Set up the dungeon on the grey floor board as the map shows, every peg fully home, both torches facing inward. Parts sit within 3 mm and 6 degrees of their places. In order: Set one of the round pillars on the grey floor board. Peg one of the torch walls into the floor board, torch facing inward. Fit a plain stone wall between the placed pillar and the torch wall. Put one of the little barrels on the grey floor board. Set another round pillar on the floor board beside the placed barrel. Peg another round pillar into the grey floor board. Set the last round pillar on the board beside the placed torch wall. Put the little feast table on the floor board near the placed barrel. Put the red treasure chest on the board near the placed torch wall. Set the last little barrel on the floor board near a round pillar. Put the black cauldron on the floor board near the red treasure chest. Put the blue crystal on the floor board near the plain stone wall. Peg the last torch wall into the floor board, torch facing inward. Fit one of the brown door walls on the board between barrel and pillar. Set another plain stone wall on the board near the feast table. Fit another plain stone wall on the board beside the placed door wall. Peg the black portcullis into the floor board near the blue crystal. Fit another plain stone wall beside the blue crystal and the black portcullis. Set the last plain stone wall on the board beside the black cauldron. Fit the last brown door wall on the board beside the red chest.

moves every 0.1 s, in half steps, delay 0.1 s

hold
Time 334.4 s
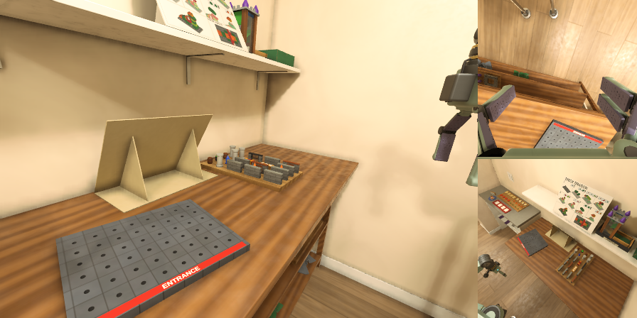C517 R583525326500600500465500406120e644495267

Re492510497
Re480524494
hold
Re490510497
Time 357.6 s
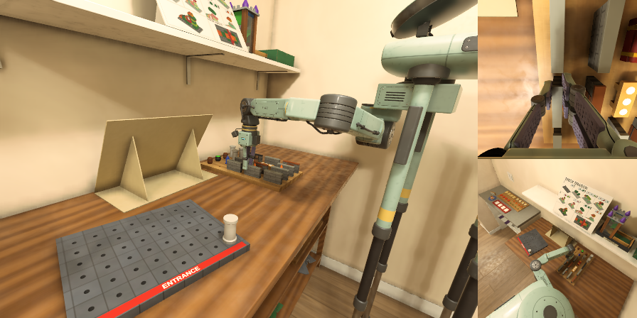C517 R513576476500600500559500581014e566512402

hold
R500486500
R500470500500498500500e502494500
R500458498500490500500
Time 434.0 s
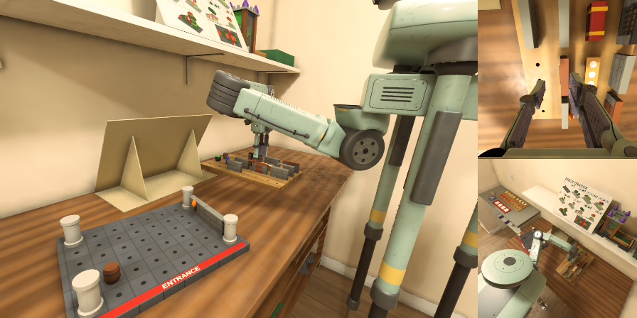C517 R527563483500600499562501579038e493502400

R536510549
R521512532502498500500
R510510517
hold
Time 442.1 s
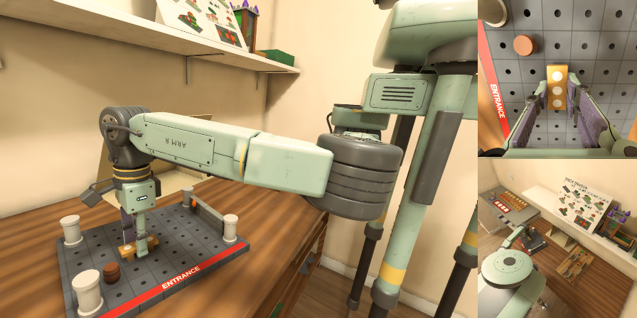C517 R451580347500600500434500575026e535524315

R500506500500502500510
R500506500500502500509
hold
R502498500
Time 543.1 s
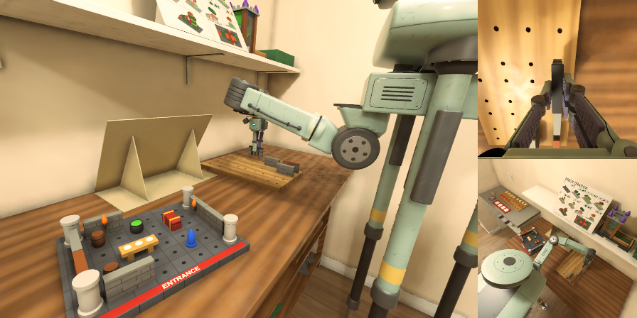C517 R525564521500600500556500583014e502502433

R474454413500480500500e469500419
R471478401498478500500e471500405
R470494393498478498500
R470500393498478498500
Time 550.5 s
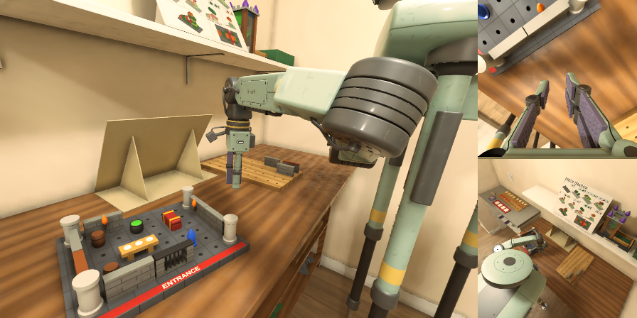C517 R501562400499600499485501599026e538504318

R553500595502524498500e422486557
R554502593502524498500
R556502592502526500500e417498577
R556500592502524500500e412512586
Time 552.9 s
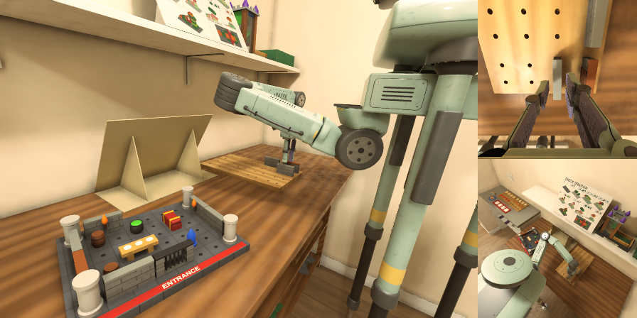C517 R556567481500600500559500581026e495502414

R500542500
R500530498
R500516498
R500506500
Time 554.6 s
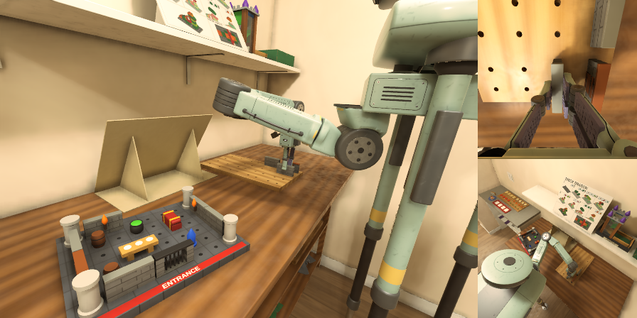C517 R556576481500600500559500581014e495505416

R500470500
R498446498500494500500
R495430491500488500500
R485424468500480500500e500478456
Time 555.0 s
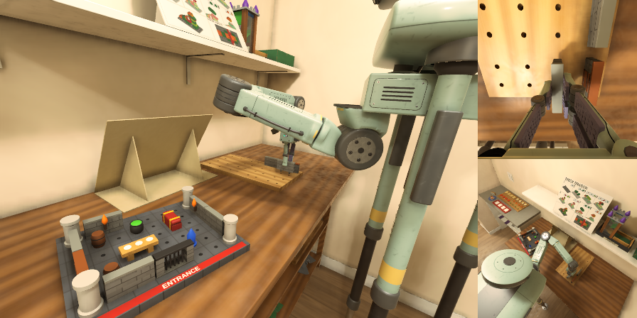C517 R556569481500600500558500582014e495502414

R471430445498476500500e486512438
R461454426498474498500e484524416
R454476413498474500500e488516390
R452492407498474500500e501508378
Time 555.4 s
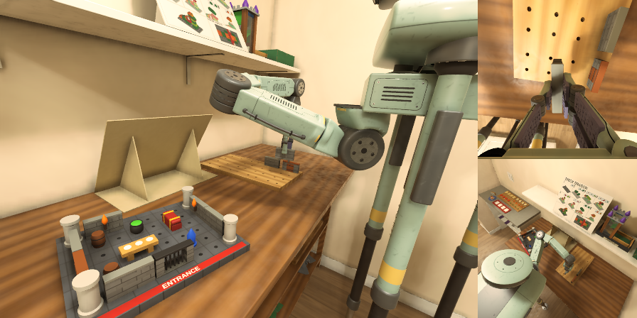C517 R550554470500600501543499590014e493502400

R451500403498472500500e514504365
R451502403498472500500
R451502405498474500500
R451502405498474500500
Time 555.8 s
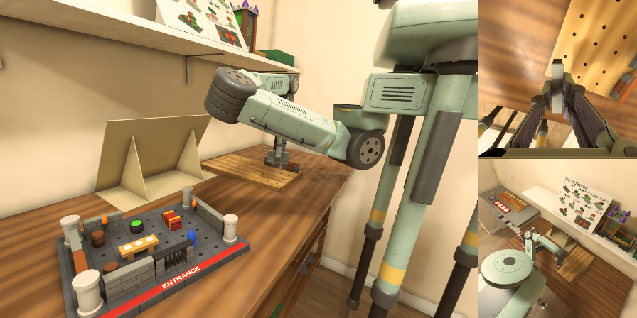C517 R539553450500600501523499597014e495504371

R451502403498474500500e558526371
R451500405498474502500e580502371
R451500405498472502500e596494376
R453500405498472500500e605496389
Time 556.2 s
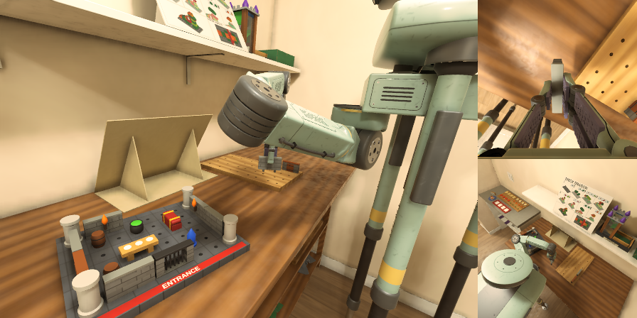C517 R528553429500600500504500600014e508509342

R452502407498474500500e605500405
R450500407498474500500e610494418
R450500407500474502500e608492438
R452500407500474502500e597502451
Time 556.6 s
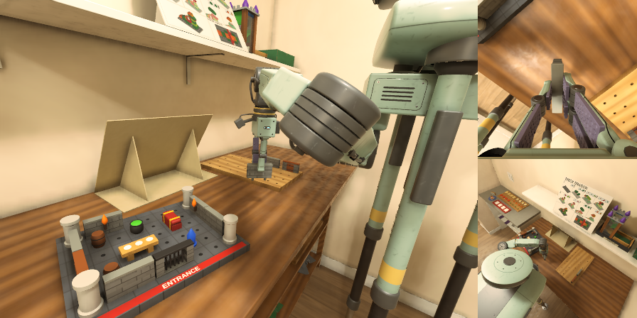C517 R517553408501600500483500599014e531509321

R450500407498474502500e592490464
R450500407498474500500e581490473
R450500407498474500500e562502480
R451500405500474502500
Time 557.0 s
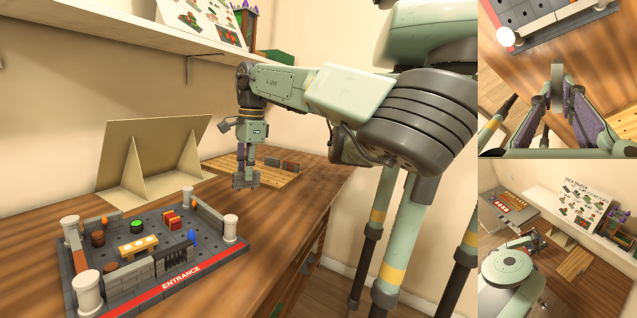C517 R507553388500600500464500593014e552508311

R449500405500474502500e551494491
R450502407498474500500e544474498
R452504409498474502500e530482501
R457506420498476502500e516500497
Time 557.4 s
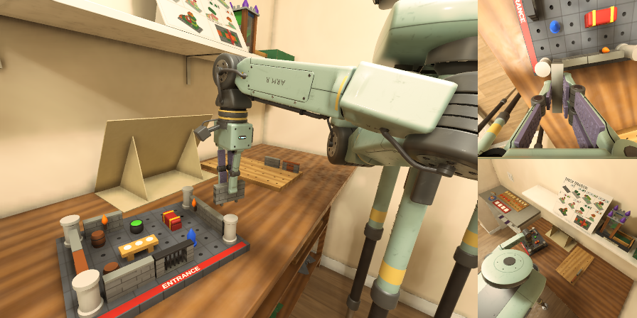C517 R496554368501600501446500584014e563507309

R465510439498482502500
R478512460498488500500
R486512475
hold
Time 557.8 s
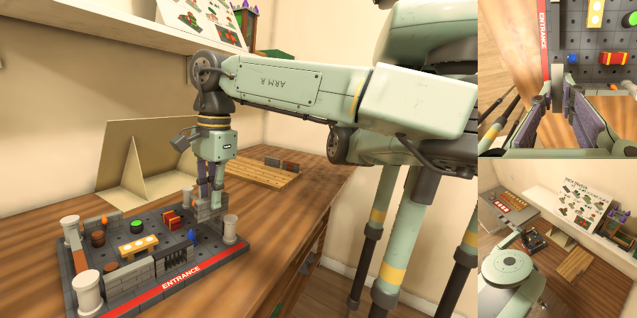C517 R488556353500600500435500576014e565508308

R498502498500500502500
hold
hold
R500516502
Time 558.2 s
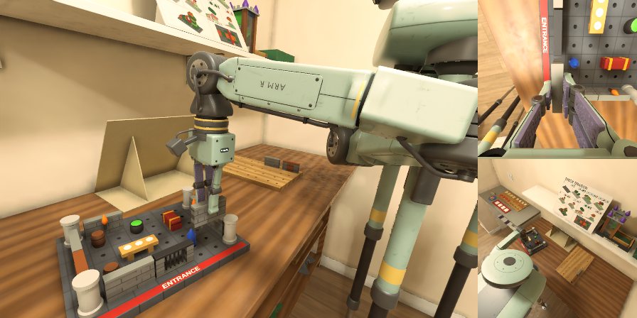C517 R487556352500600500434500575014e565508308

R500534502
R498550500
R498558498
R500554500
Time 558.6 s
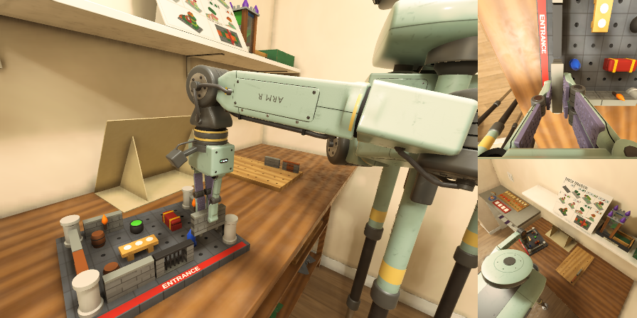C517 R487563352500600500434500575014e565511307

R502542502
R500530500
R500522500
R500516500
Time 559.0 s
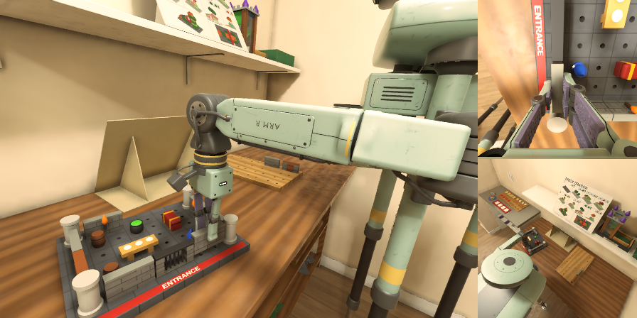C517 R487573352500600500434500575014e565516306

R500514500
R500508500
hold
hold
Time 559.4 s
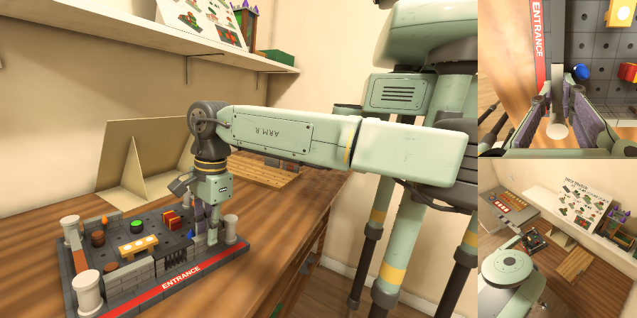C517 R487576352500600500434500575014e565517306

R500504500500500500510
R500504500500500500509
hold
hold
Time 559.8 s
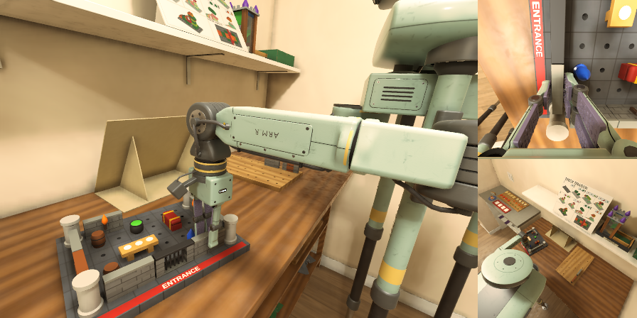C517 R487576352500600500434500575023e565517306

R500492500
R500478500
R501462506500502500500
R506444517500508500500
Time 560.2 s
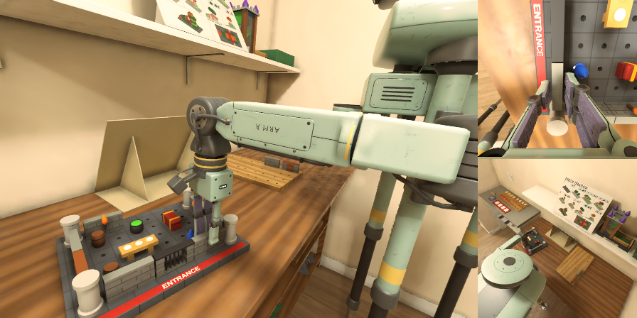C517 R487573352500600500434500575023e565516306

R514444539500516500500
R525460573500522500500
R534478593500524498503
R537490602500524498500
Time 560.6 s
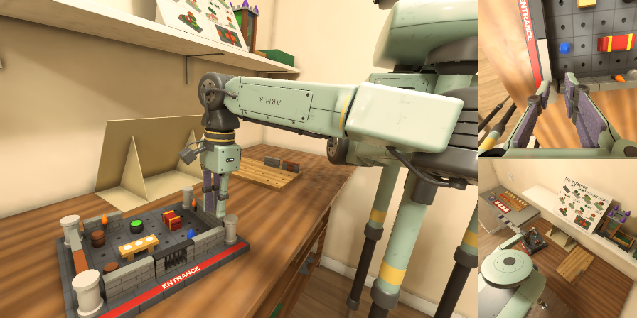C517 R491563364499600500445500583024e563511308

R537498602500524500500e451492514
R537502602500524500500
R537502600502524498500
R537500602502526498500
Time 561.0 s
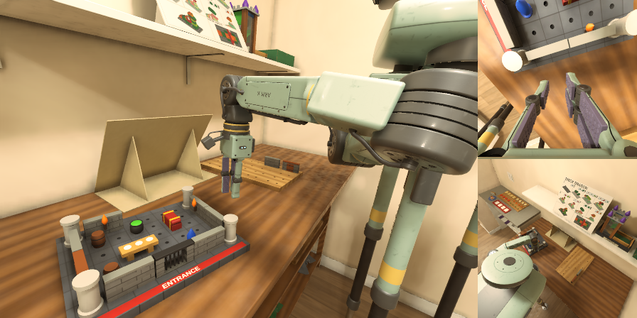C517 R500562386499600499461501592026e553507311

R537500604502526498500
R535500602502524500500
R537500600502524500500
R537500602502524500500
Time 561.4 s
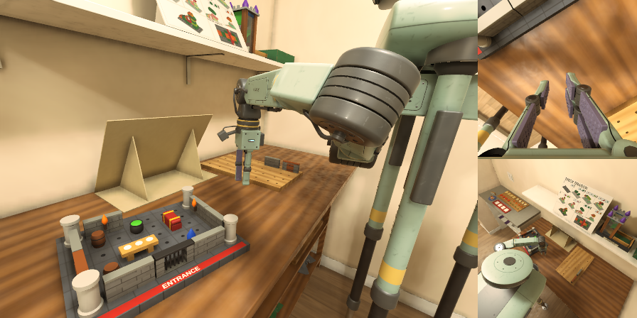C517 R508562408499600499479501598026e537502320

R537502602502524498500e401504575
R535502602502524498500e396520585
R535500602502524498500e409504596
R535500600500524500500e424490603
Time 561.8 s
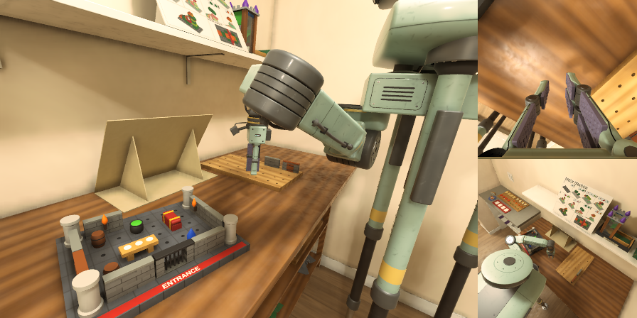C517 R516562430500600500497500600027e515500337

R537500602502524500500e421516613
R537500602502524500500e431518618
R535500600502524500500e451502618
R537500600502526500500
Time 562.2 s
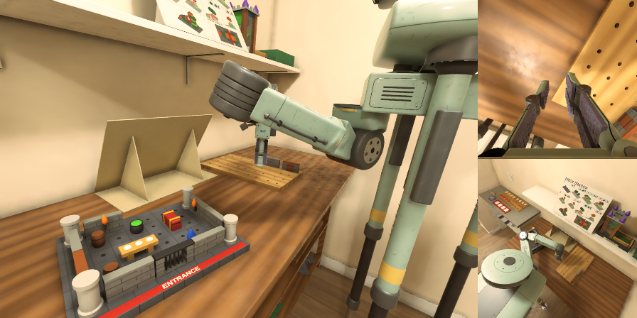C517 R525562452500600499516501599026e499501363

R535500598500524500500
R533500599502524500500
R535500602502524500500
R535500598502524500500
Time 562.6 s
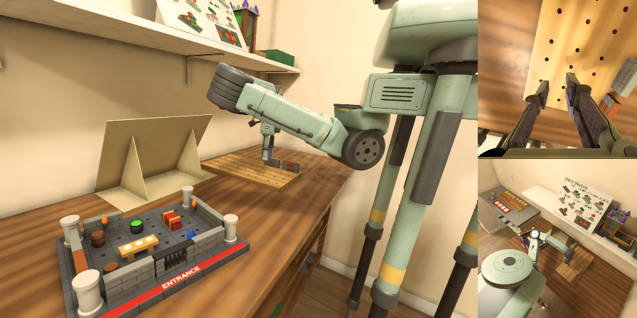C517 R533562474500600499535501594026e494499390

R535500600502524500500
R535502600502524500500e512514606
R532504591502522500500
R527508579502520500500
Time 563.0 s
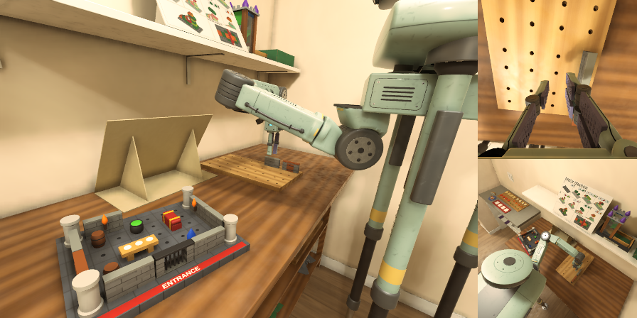C517 R541563496500600499551501586026e496500415

R519510558502514500500
R509512535502508500500
R503510516
R501504506
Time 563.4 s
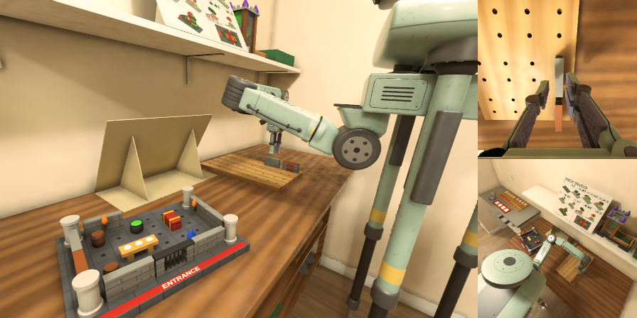C517 R545565507500600499559501581027e500502429

hold
hold
hold
R498514500
R498526500
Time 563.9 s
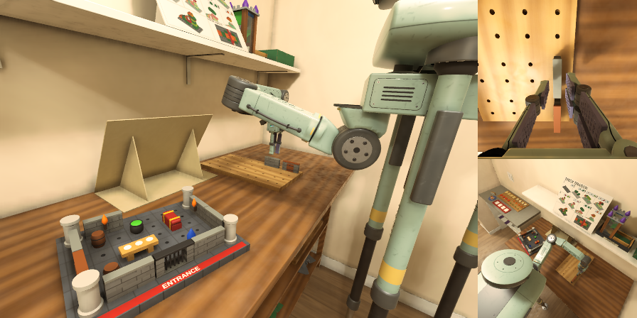C517 R545565508500600500559500581027e500503429

R500536500
R502536500
R500528500
R500516500
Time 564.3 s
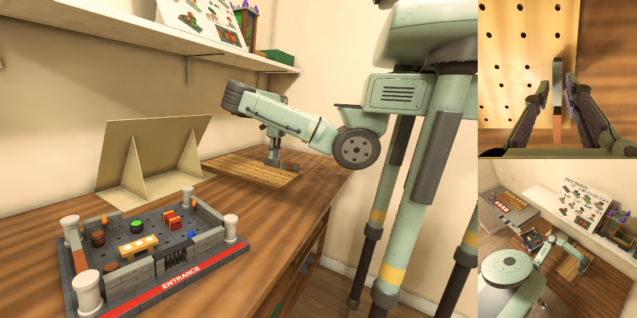C517 R545572508500600500559500581027e499506430

hold
hold
R500500500500500500474
hold
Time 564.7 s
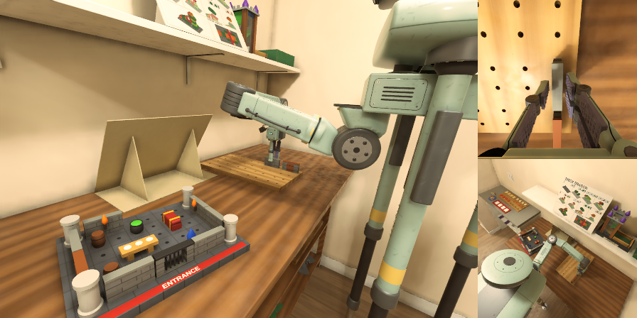C517 R545574508500600500559500581026e499507430

hold
hold
hold
hold
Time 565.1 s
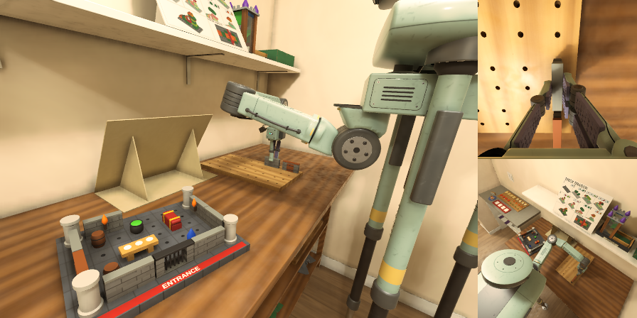C517 R545574508500600500559500581015e499507430

hold
hold
hold
hold
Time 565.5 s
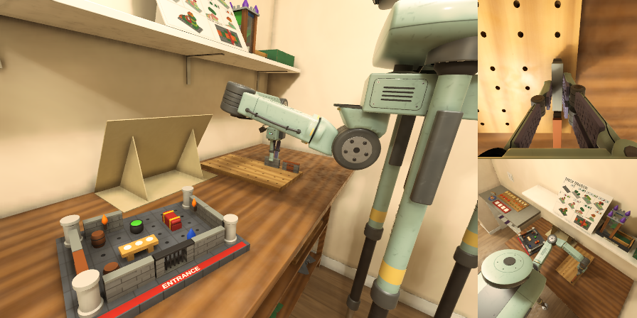C517 R545574508500600500559500581015e499507430

R500486500
R500470500
R498448498500496500500
R493430491500490500500
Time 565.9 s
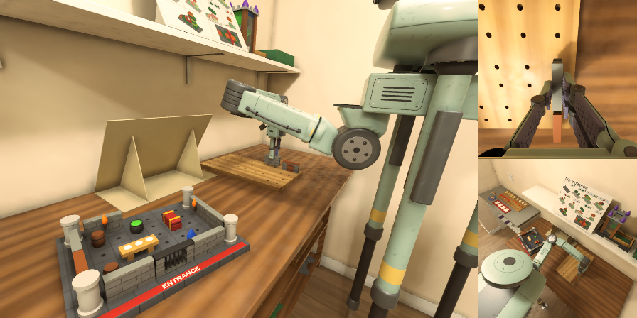C517 R545570507500600500559500581015e499505430

R478424472500484500500e495472463
R462430452500478500500e481498446
R448452435498476498500e475508427
R439476424498478498500e476504411
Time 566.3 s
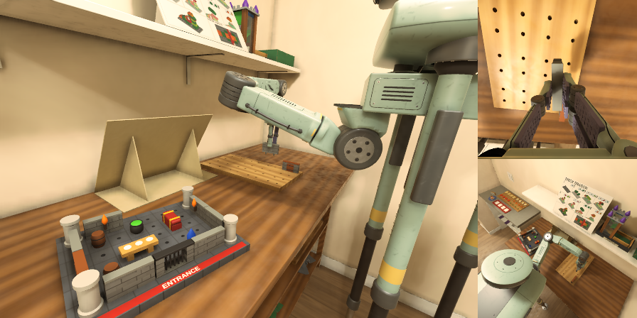C517 R539554500500600501547499588015e498500422

R435490418498478500500e481500402
R435498418498476502500e487502402
R433502418498476500500
R433502418498478500500
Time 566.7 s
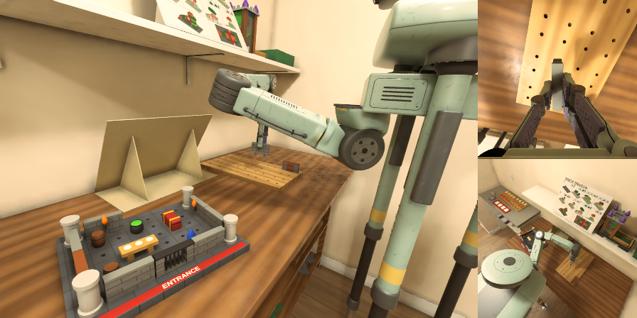C517 R525552482500600500531500595015e493501401

R437500420500478500500
R437500418500476500500
R433500418498476500500
R433500418498478500500e526496410
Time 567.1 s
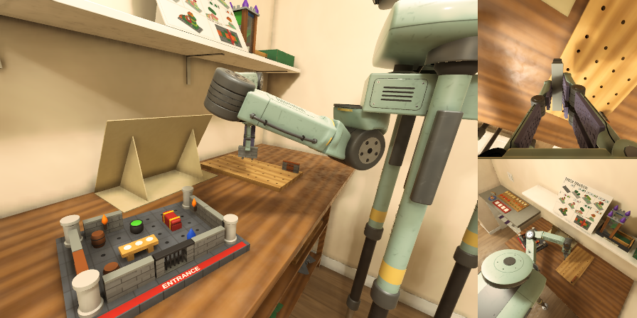C517 R510552464500600501513499599015e494503378

R433500418498478502500e530498412
R435500418498478502500
R435500420500476500500
R437500420500476500500
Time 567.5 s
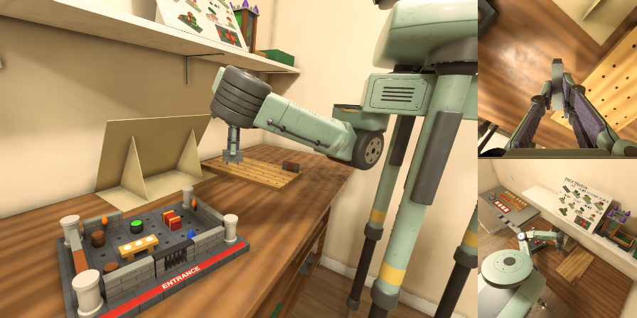C517 R496552446500600500496500600015e500504359

R435500418498478500500
R437500420498478500500
R435500420500476502500
R435500420500478502500e528514456
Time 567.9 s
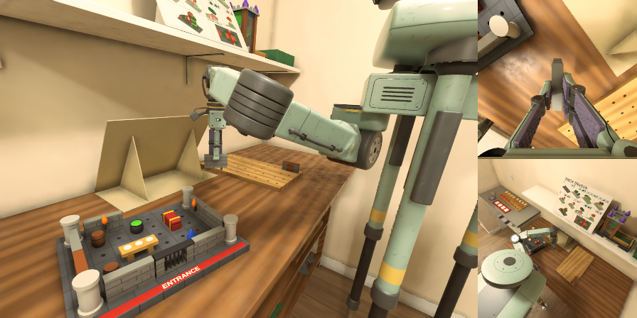C517 R481552428501600500478500598015e507506345

R435500420498478500500e523516464
R435500420498478500500
R437498420500478502500
R435498420500478502500
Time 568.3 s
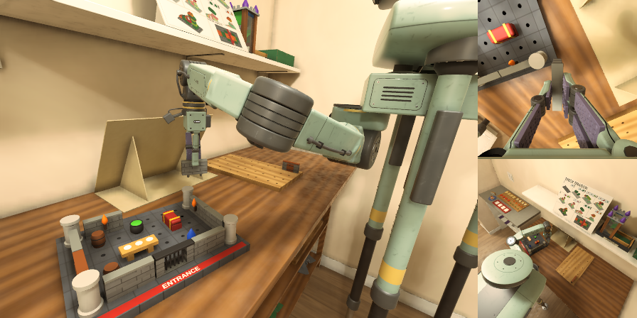C517 R466552410501600500462500592015e513509336

R435500420498478502500
R435502420498476502500
R435502418500476500500
R437502422500478500500
